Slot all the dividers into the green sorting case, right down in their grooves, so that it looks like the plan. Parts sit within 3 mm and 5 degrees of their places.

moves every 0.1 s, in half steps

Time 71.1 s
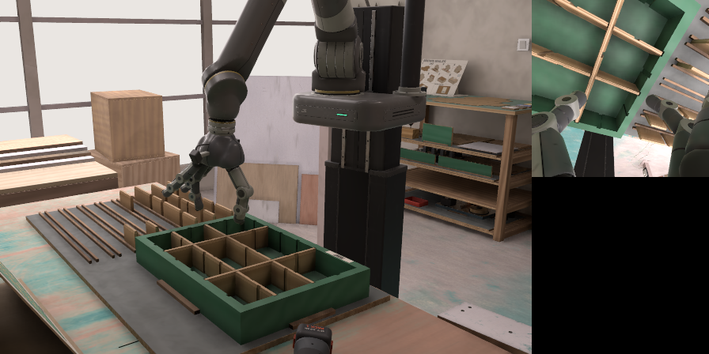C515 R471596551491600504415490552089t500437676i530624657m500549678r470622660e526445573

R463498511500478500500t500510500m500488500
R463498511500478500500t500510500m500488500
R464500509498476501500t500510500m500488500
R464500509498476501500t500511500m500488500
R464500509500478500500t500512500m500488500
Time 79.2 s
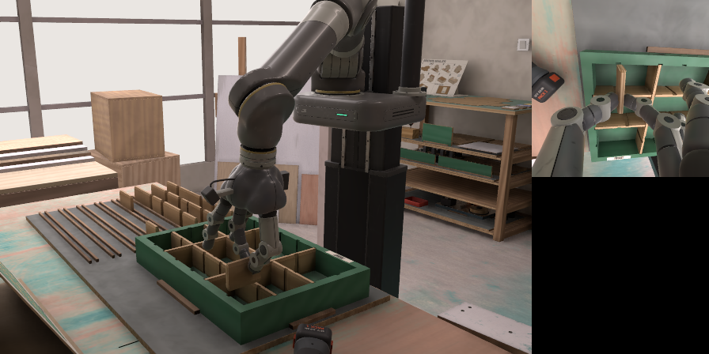C515 R494595473493599510442487580002t500486675i530595676m500512677r470599675e542486545

R501504502
R501506502498500501500
R500508500
R500508500
R500510500
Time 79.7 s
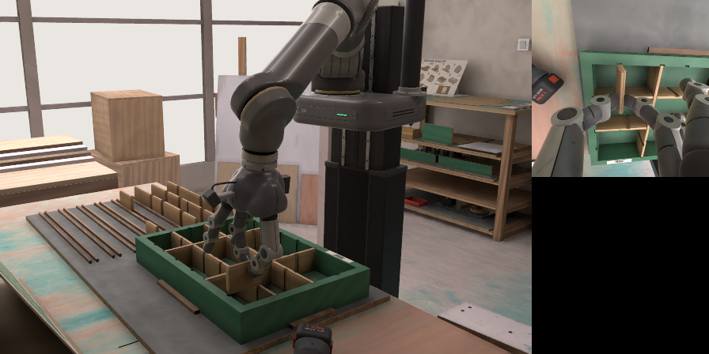C515 R494597473492599509442488580002t500486675i530595676m500512677r470599675e543486545

R498510501
R498512501
R500510500
R500508500
hold
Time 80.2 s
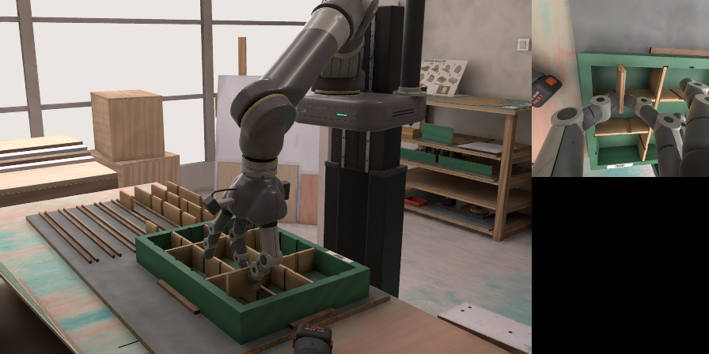C515 R494600473492599509442488580002t500486675i530595676m500512677r470599675e543488544

hold
hold
R500504500
R500510500
R500516500
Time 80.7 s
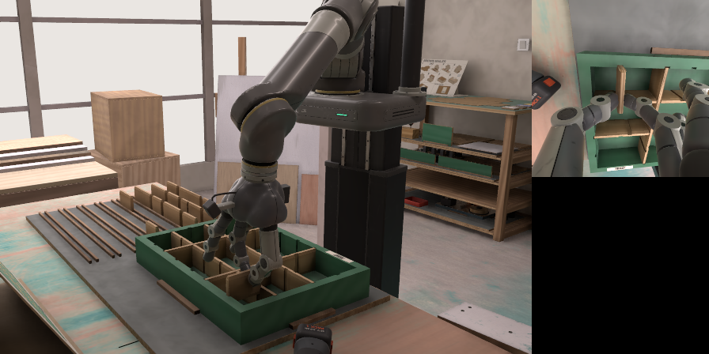C515 R494602473492599509442488580002t500486675i530595676m500512677r470599675e543489544

R500520500501500502500
R500522500502500503500
R500524500505500506500
R501526502506500505500
R502524499506500505500t500519491m500470484
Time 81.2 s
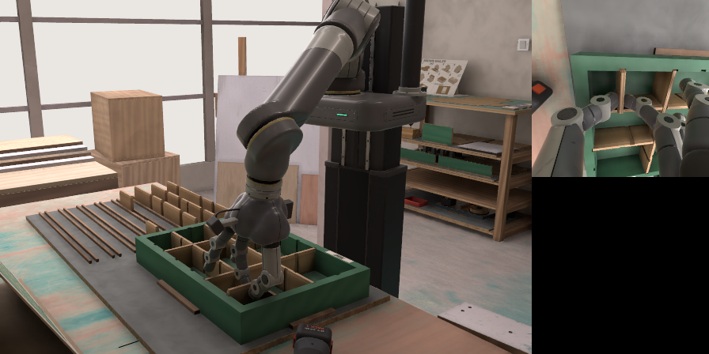C515 R494608473488598513442482580002t500486675i530595676m500512677r470599675e543495542

R500518500t500507498m500489496
R500512500t500499500m500501500
Rt500498500m500502500
Rt500497499m500502499
Rt500497500
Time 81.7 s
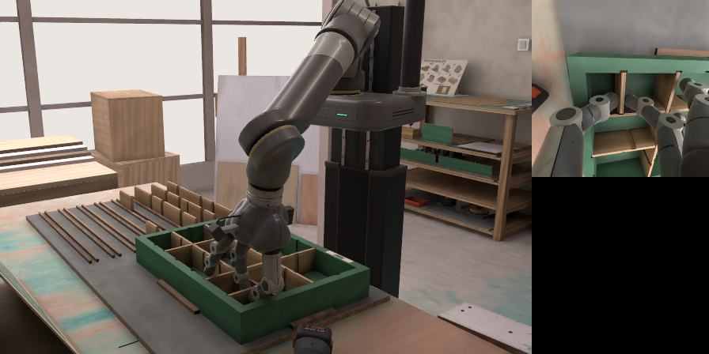C515 R494610473487598514443481580007t500485674i530595676m500515678r470599675e543498542

R500502500
R500500500t500495501m500502500
R502490499t500495500
R500476500t500495500
R498450507502498499500i500502499m500502500r500502499
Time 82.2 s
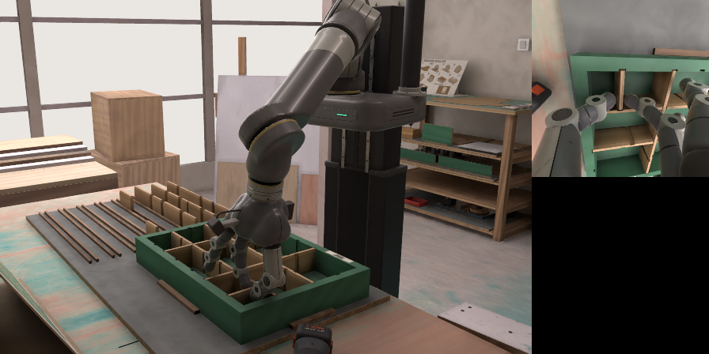C515 R494606473488598514442481580013t500480675i530595676m500517677r470599675e544496542

R491434522502492499500t500499501i500516492r500513492
R482444549500482500500i500520488m500502500r500515491
R472468579500470500500t500500501i500520486r500514491
R465486599499462498500i500511491m500501501r500512491
R459496612500456497500i500510492r500510491
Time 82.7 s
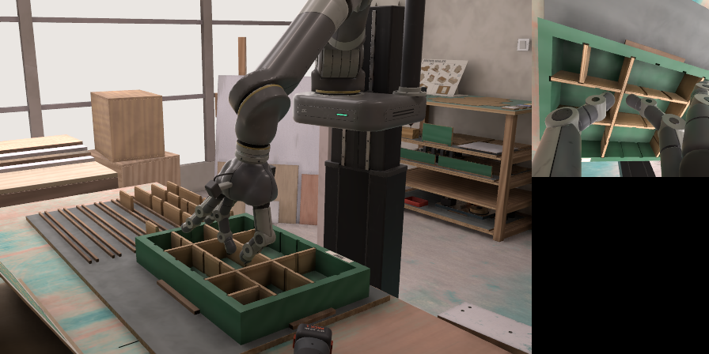C515 R486596492485598510424483562017t500479676i530613666m500519678r470616664e545474549

R456498621500454497500t500499500r500509492
R458498623500454497500i500506495r500508492
R456500624500454497500i500505496r500508493
R453500624500454497500i500505496r500505496
R453500624500454497500r500505496
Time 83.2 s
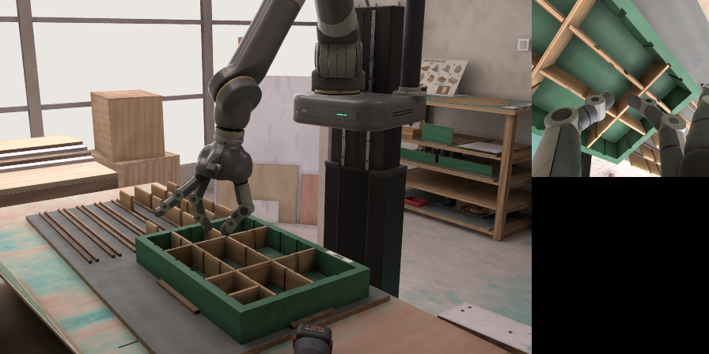C515 R473596525485599502404485522017t500478676i530621661m500519678r470624658e532453564

R456500624502452499500i500505496
R458498617502454499500
R459498612502458496500
R458500613502458496500e436474571
R458500613502458496500e445480567
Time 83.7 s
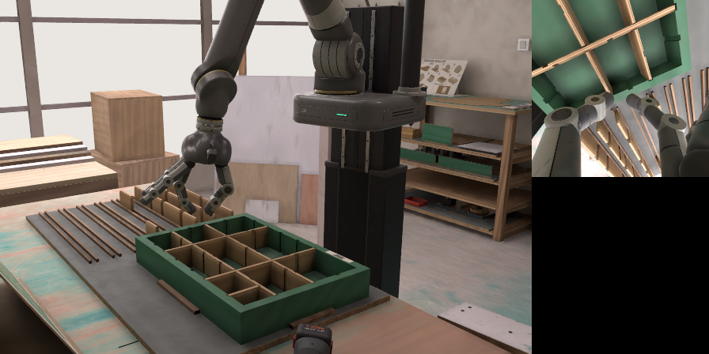C515 R461596557487599497403487479018t500478676i530624657m500519678r470623658e513442584

R461500610500458497500e448484567
R460500609502458499500e451488568
R460502603503460498500e452494566
R467508588502466499500e453500564
R477512565502474499500
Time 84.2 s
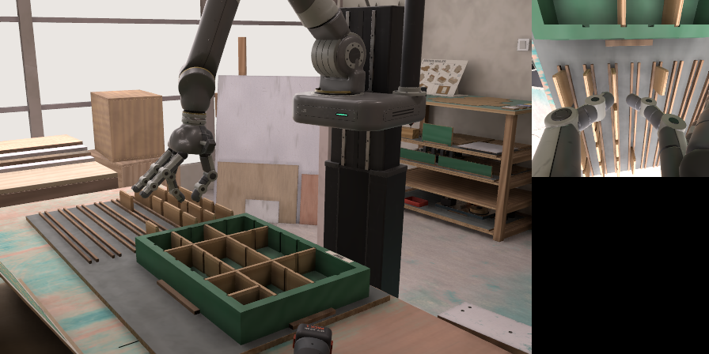C515 R451597584490599494417488446018t500478676i530624657m500519678r470623658e499440602

R488518537502486499500
R494522512
R498524501500498500500
R498518501
R500508503
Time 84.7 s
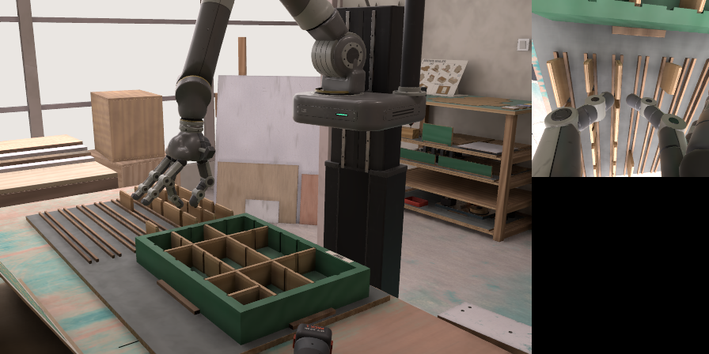C515 R450603587491599493420489442018t500478676i530624657m500519678r470623658e492443606

R502502499
hold
hold
R500508500
R500518500
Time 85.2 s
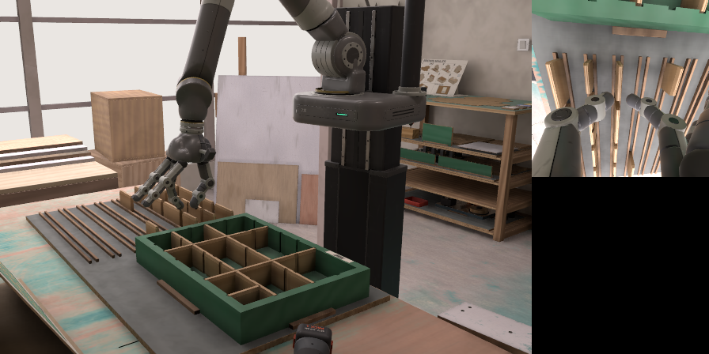C515 R450604587491599493420489442018t500478676i530624657m500519678r470623658e492444606

R499526498
R499528498t500502500m500498500r500501499
R500526500t500504499i500499501m500493498
R500522500t500503501i500500499m500496500
R500516500t500504500m500495500r500502498
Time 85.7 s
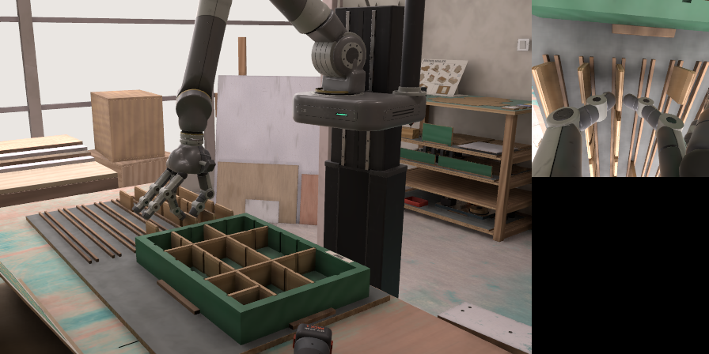C515 R450611586491599494420489442010t500481676i530623658m500515678r470622659e487449604

R500510500t500504501i500501499m500496501
Rt500505500m500495500
Rt500501500m500498500
Rt500510495i500496504m500483492r500501499
Rt500520490i500493506m500469482r500497502
